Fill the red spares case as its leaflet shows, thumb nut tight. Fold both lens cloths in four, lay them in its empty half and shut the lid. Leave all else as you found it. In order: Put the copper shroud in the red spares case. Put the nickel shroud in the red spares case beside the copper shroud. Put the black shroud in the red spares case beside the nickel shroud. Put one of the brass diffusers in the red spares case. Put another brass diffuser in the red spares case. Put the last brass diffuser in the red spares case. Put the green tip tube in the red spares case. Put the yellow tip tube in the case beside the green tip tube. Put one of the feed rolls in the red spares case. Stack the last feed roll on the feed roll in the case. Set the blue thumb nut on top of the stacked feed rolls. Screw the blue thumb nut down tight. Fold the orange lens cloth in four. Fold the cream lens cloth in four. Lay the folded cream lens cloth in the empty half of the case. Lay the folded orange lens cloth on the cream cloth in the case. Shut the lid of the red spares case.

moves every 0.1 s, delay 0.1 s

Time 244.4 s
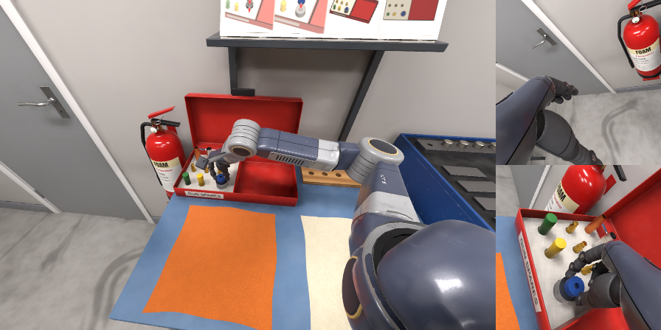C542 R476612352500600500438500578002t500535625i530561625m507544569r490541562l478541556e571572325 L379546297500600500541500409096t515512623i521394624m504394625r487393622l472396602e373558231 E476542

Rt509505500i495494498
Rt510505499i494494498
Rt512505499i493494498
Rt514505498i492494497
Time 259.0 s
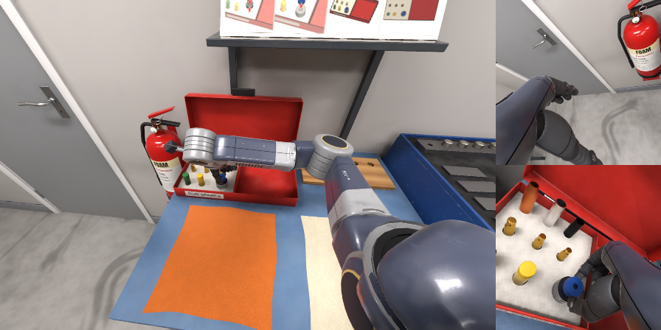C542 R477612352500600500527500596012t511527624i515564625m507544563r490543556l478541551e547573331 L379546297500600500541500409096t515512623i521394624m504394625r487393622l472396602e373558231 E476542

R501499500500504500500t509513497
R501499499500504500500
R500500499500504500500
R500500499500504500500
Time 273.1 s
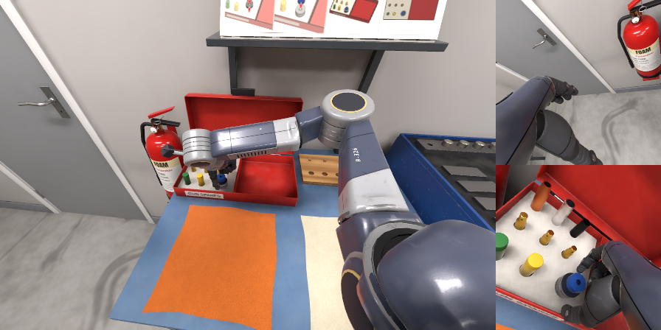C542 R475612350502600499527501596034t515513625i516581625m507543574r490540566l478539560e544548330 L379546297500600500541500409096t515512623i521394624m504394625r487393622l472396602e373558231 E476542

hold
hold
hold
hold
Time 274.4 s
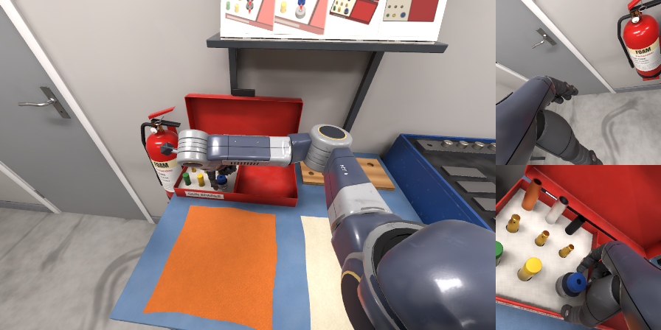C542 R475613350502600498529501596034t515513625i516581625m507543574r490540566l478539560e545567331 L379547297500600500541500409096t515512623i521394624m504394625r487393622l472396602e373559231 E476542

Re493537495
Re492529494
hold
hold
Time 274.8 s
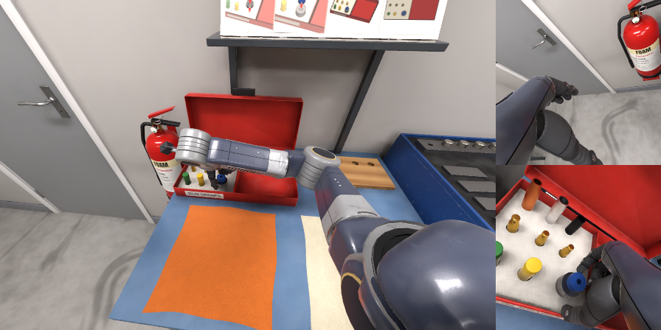C542 R475612350502600499529501596034t515513625i516581625m507543574r490540566l478539560e542582329 L379546297500600500541500409096t515512623i521394624m504394625r487393622l472396602e373558231 E476542

hold
R501499499500493500500
R500499499500481500500
R501500500500474500500
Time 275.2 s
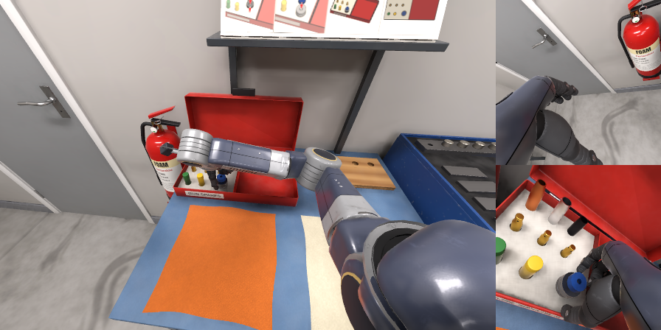C542 R475612350502600499516501599034t515513625i516581625m507543574r490540566l478539560e545582329 L379546297500600500541500409096t515512623i521394624m504394625r487393622l472396602e373558231 E476542

R501500500500473500500
R501499499500473501500
R501499499500473501500
R501500499500473501500
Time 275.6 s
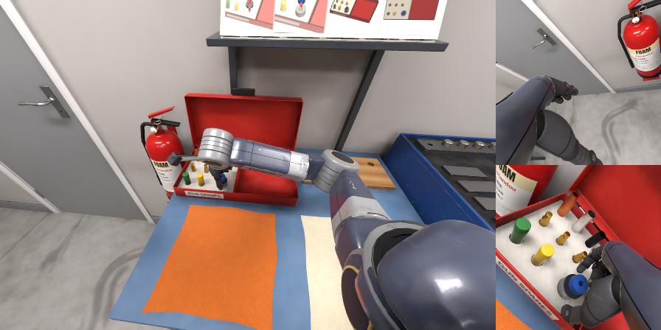C542 R475612350503600500480501598034t515513625i516581625m507543574r490540566l478539560e553583328 L379546297500600500541500409096t515512623i521394624m504394625r487393622l472396602e373558231 E476542

R501500500500473500500
R501499500500472500500
R500499499500472501500
R500499499500473501500
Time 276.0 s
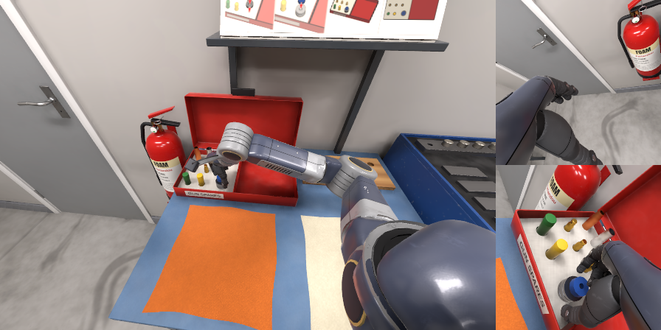C542 R475612350503600501442501581034t515513625i516581625m507543574r490540566l478539560e563585325 L379546297500600500541500409096t515512623i521394624m504394625r487393622l472396602e373558231 E476542

R501500499500473500500
R501500499500473500500
R501499500500473500500
R501499499500473500500
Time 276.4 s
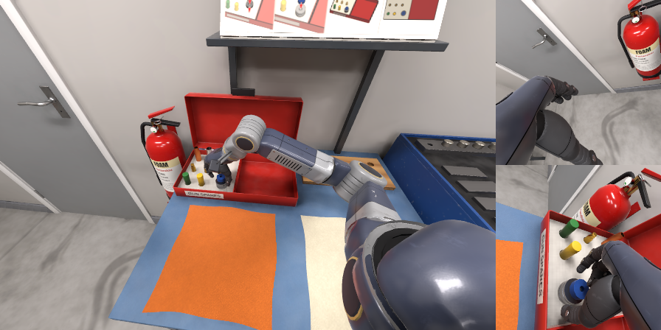C542 R475612350502600501414501551034t515513625i516581625m507543574r490540566l478539560e568587323 L379546297500600500541500409096t515512623i521394624m504394625r487393622l472396602e373558231 E476542

R502500499500480500500
R501499500500490501500
R501499499
R501500499500500500500
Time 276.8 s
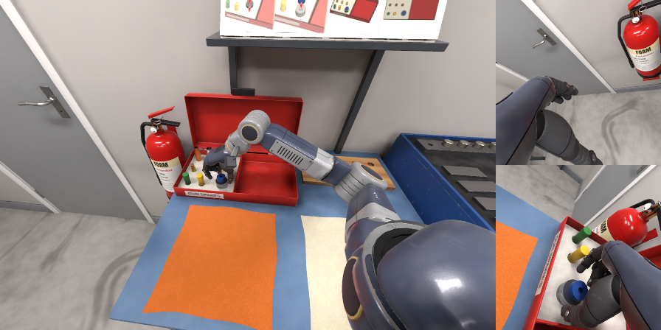C542 R475612350501600502404500529034t515513625i516581625m507543574r490540566l478539560e569588322 L379546297500600500541500409096t515512623i521394624m504394625r487393622l472396602e373558231 E476542

R501500499
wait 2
Rt500506500i499495501
hold
Ri499495500
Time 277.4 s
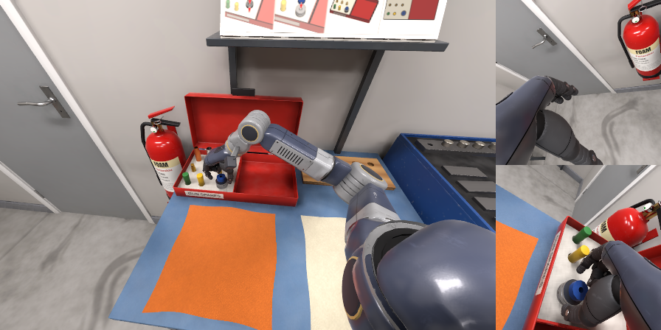C542 R475612350501600502404501530031t515515625i515579626m507543574r490540566l478539560e569589322 L379546297500600500541500409096t515512623i521394624m504394625r487393622l472396602e373558231 E476542

Rt500504500i500493500
Rt500504500i500493500
Rt500504500i500494500
Rt500505500i500493500
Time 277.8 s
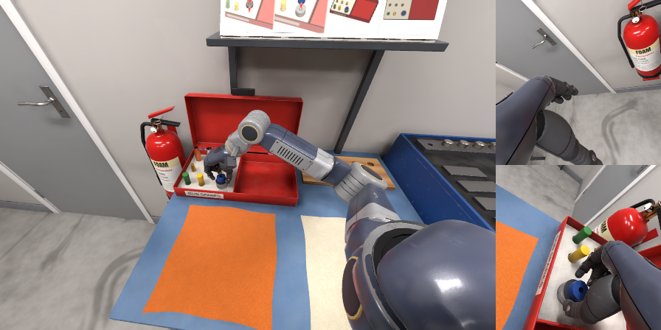C542 R475612350501600502404501530021t515521625i515571626m507543574r490540566l478539560e569589322 L379546297500600500541500409096t515512623i521394624m504394625r487393622l472396602e373558231 E476542

Rt500505500i500493500
Rt500505500i501493500
Rt500505500i501493500
Rt500501499i500496499
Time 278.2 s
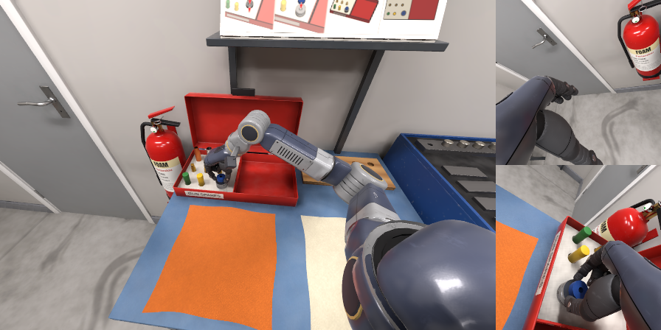C542 R475612350501600502404501530013t515525625i515565626m507543574r490540566l478539560e569589322 L379546297500600500541500409096t515512623i521394624m504394625r487393622l472396602e373558231 E476542

Rt500505499i501493498m500500499r500500499l501500499
Rt501510497i502489496m500500497r500500497l501500497
Rt501512497i502487496
Rm500500497r500500497l501500497
Rt500507499i501492498m500500497r500500497l501500498
Rt500505499i501493498m500500497l500500498
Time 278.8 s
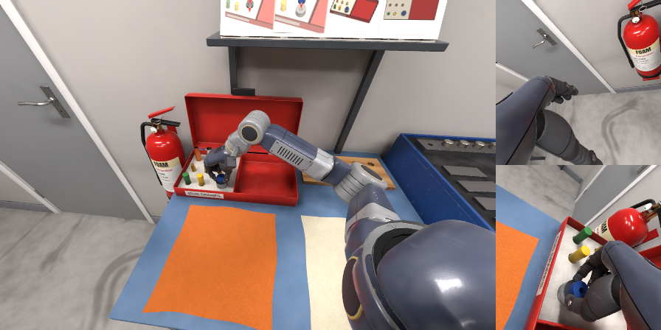C542 R475612350501600502404501530009t516528624i516561625m507544571r490540562l479539556e569589322 L379546297500600500541500409096t515512623i521394624m504394625r487393622l472396602e373558231 E476542

Rt500506499i501492498m500500497r500500497l500500498
Rt500508498i501491497m500500497l500500498
R501499499t499509498i501490497m500500497r500501497l500501498
Rt500511497i502488496m500500497l500501498
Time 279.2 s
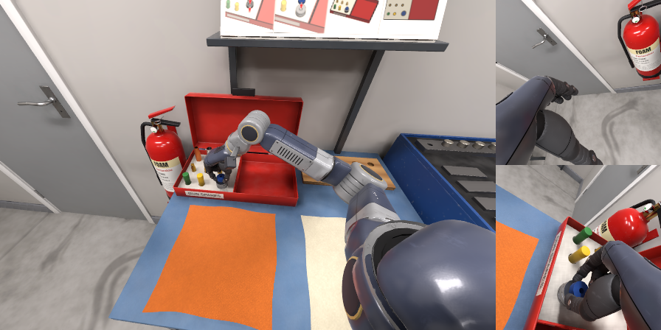C542 R475612350501600502404501530009t516528624i516561625m507544567r490540560l479539554e569589322 L379546297500600500541500409096t515512623i521394624m504394625r487393622l472396602e373558231 E476542

Rt500512497i502488496m500500497
Rt500511497m500501498r500501499l500501499
Rt500511497i501488496l500501499
Rm500501499r499501499
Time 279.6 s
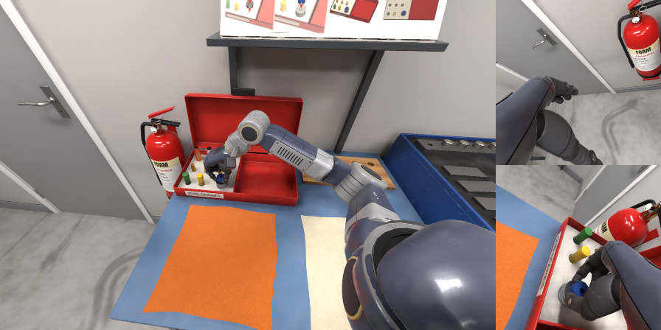C542 R475612350501600502404501530007t516530624i516560625m507545563r490541557l478541552e569589322 L379546297500600500541500409096t515512623i521394624m504394625r487393622l472396602e373558231 E476542

Rr499501499l500501499
R502499501500503500500
R501500500500516500500
R500500500500528500500
R501499500500534500500
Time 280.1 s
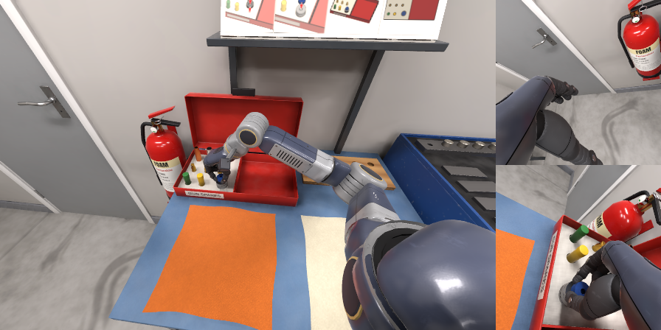C542 R474612350502600501413501549005t516532623i516558625m507545563r490542556l478542551e568589322 L379546297500600500541500409096t515512623i521394624m504394625r487393622l472396602e373558231 E476542

R501499501501536499500r500501499
R501499502501539499500t500508498i502489497
R502499502501541500500
R502499502501541500500i501491497
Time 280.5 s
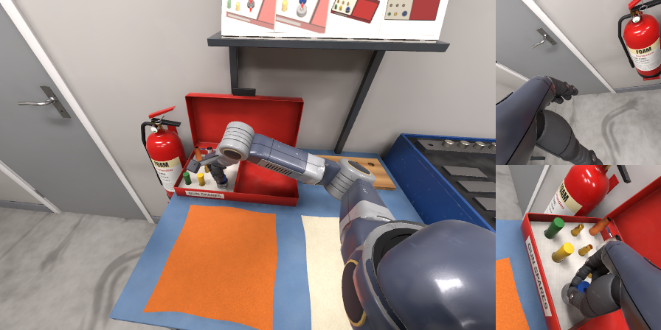C542 R473612350502600500446501584000t517538622i517554624m507545563r490543556l478542551e563587325 L379546297500600500541500409096t515512623i521394624m504394625r487393622l472396602e374558231 E476542

R503499502500540500500t500504499i501492497
R503499503500540499500i501492497
R502498502500536499500
R500498500501528499500t500504499i500494498
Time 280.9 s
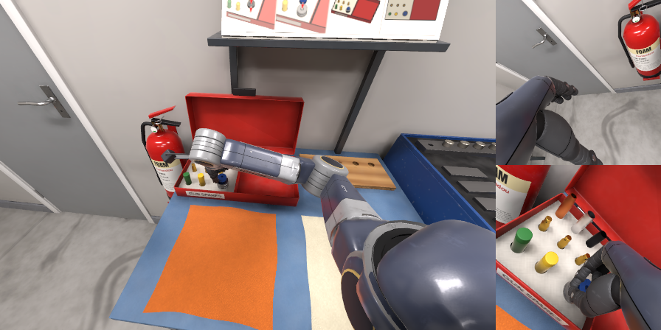C542 R472612350502600499501501600000t516539622i518551623m507545563r490543556l478542551e548587328 L379546297500600500541500409096t515512623i521394624m504394625r487393622l472396602e374558231 E476542

R500499500501523499500i500494498
R502499499500495500500t500505499
Ri501493498
Rt500506499
